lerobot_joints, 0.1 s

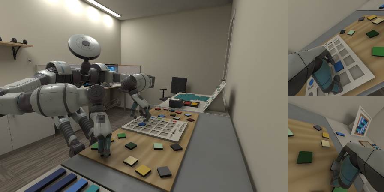R joints 106 58 -70 106 -136 91 -98, 806 -363 16, 0 1 -100, 78 -63 -1, 19, tips 24 31 134, 26 85 135, 8 55 80. L joints 120 29 -85 110 54 -91 85, 745 -23 44, -8 -1 -100, -99 -12 8, 28, tips 25 -25 133, 24 -93 137, 9 -54 92. Torso joints 283. Base. Camera 1230 -720 368, -54 82 -19, 83 55 3
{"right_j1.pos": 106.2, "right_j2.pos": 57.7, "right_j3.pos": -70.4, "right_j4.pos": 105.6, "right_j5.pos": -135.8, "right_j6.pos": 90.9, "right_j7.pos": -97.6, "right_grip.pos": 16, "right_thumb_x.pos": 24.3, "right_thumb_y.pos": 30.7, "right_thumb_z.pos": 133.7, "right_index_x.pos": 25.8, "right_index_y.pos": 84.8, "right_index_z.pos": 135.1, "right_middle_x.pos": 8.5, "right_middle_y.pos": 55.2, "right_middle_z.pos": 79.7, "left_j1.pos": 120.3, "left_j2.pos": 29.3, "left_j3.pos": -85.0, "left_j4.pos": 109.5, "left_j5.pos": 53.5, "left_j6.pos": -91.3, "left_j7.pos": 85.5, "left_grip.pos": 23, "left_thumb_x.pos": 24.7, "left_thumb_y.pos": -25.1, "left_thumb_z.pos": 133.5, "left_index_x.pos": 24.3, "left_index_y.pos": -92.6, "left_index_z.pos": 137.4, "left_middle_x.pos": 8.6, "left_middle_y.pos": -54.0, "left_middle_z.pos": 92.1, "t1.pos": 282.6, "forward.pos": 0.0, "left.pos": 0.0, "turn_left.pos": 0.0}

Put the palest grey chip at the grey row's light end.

{"right_j1.pos": 107.4, "right_j2.pos": 57.5, "right_j3.pos": -69.9, "right_j4.pos": 106.5, "right_j5.pos": -134.6, "right_j6.pos": 91.6, "right_j7.pos": -99.3, "right_grip.pos": 3, "right_thumb_x.pos": 25.0, "right_thumb_y.pos": 36.6, "right_thumb_z.pos": 132.0, "right_index_x.pos": 26.7, "right_index_y.pos": 79.1, "right_index_z.pos": 133.0, "right_middle_x.pos": 8.5, "right_middle_y.pos": 56.2, "right_middle_z.pos": 78.7, "left_j1.pos": 120.9, "left_j2.pos": 32.9, "left_j3.pos": -85.1, "left_j4.pos": 109.1, "left_j5.pos": 54.1, "left_j6.pos": -87.9, "left_j7.pos": 81.2, "left_grip.pos": 22, "left_thumb_x.pos": 23.7, "left_thumb_y.pos": -26.1, "left_thumb_z.pos": 133.5, "left_index_x.pos": 24.3, "left_index_y.pos": -90.6, "left_index_z.pos": 135.4, "left_middle_x.pos": 8.6, "left_middle_y.pos": -54.0, "left_middle_z.pos": 92.2, "t1.pos": 283.4, "forward.pos": 0.1, "left.pos": 0.2, "turn_left.pos": 0.0}
